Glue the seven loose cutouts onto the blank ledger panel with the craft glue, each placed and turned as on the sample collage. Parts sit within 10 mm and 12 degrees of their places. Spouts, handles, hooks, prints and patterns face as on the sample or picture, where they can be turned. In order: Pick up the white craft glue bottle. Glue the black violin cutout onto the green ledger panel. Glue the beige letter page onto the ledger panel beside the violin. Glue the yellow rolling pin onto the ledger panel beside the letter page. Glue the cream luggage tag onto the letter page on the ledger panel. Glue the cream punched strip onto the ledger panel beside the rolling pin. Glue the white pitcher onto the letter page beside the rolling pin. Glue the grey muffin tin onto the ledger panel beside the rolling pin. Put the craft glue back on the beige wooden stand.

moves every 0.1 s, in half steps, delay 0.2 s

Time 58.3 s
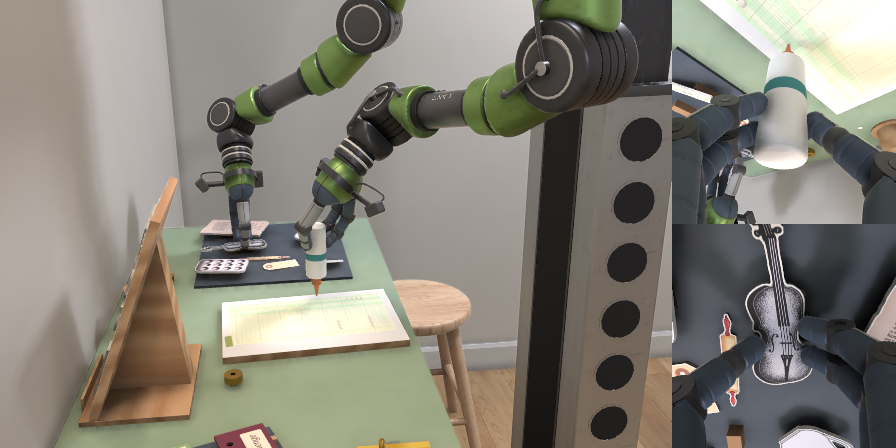C519 R450627594500600500477500597023t500478645i512518647m488519647e515524588 L488604528467590528436500423024t500522645i512481646m488479646e566528459

hold
L496512496500498500500
L488522492500496500500
L478522488500494500500
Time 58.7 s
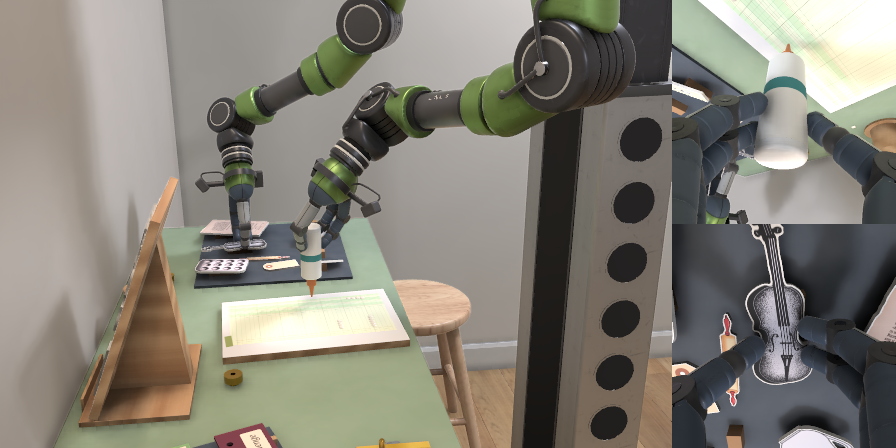C519 R450627594500600500477500597023t500478645i512518647m488519647e515524588 L487605528466590527437500422024t500522645i512481646m488479646e566528460

L473514488500492500500
L467506489500490500500
L466498490501490501500
L467492489500490500500
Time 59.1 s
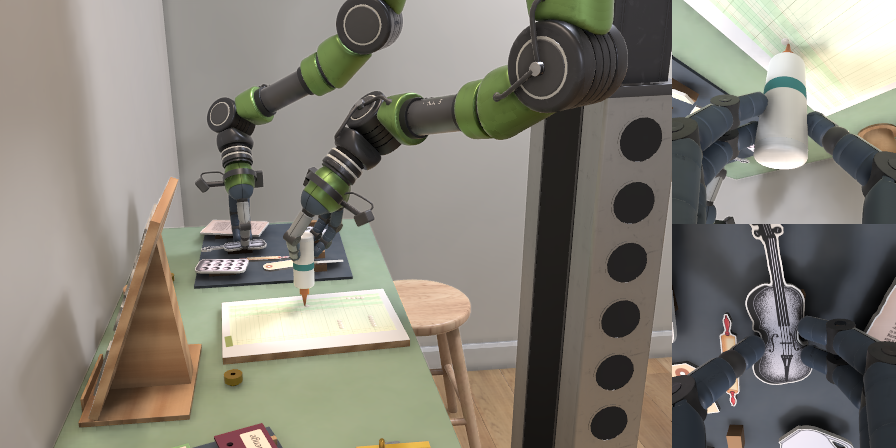C519 R450627594500600500477500597023t500478645i512518647m488519647e515524588 L483608526465590526440500420024t500522645i512481646m488479646e564529462

L471486484500490500500
L487480464500488500500
L506478437500484500500
L528484408499480501500
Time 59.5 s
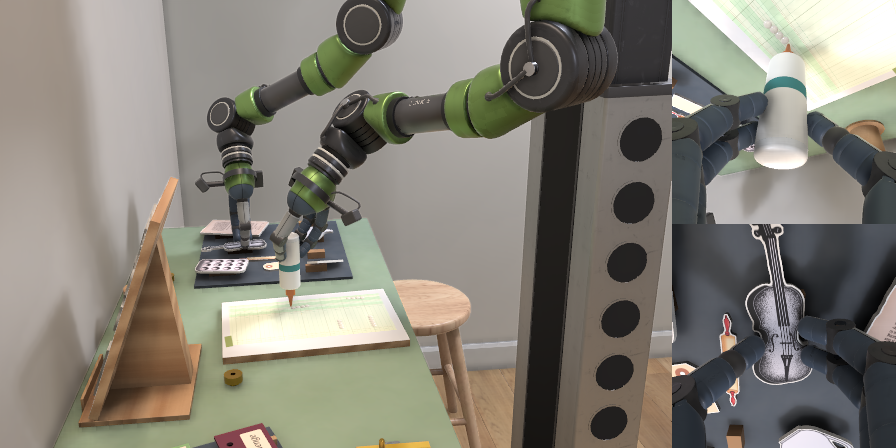C519 R450627594500600500477500597023t500478645i512518647m488519647e515524588 L478607524464590524444500417024t500522645i512481646m488479646e563529464

L540492395499476501500
R501496499 L535506407499478501500
R501490499 L521518430500482500500
R500472500 L498520458500488500500
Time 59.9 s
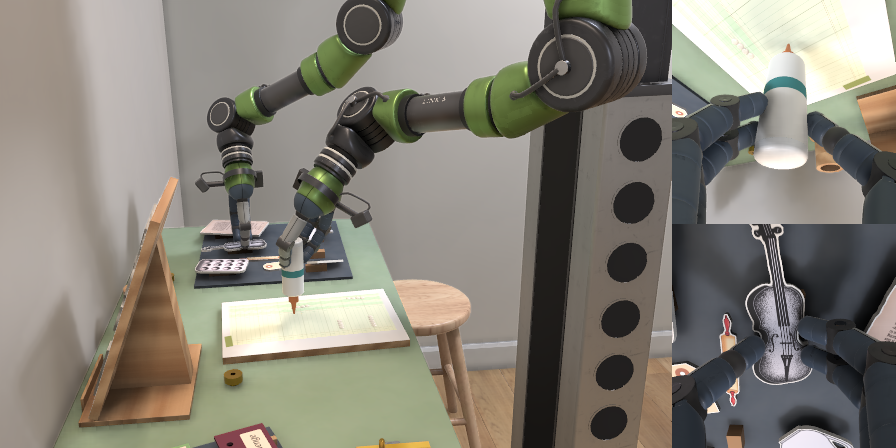C519 R450627594500600500477500597023t500478645i512518647m488519647e515524588 L482605508461590519455500411024t500522645i512481646m488479646e572527457

R503452497500500503500 L481516477500490500500
R511434480500500508500 L470508488
R525426455499498518500 L467502494500494500500
R544436418498498531500 L467500494500494500500
